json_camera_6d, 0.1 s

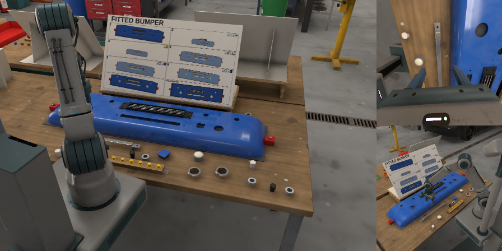R -450 -75 1352, 3 81 59, 22 -58 78, 69. Base. Camera 890, 0 -82 -57
{"arm": {"position": [-0.450, -0.075, 1.352], "rotation": [-0.976, -0.102, 0.194, 0.216, -0.581, 0.785], "gripper": 0.069}, "base": [0.000, 0.000, 0.000]}

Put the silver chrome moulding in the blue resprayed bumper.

{"arm": {"position": [-0.453, -0.073, 1.356], "rotation": [-0.968, -0.142, 0.207, 0.251, -0.557, 0.792], "gripper": 0.069}, "base": [0.000, 0.000, 0.000]}
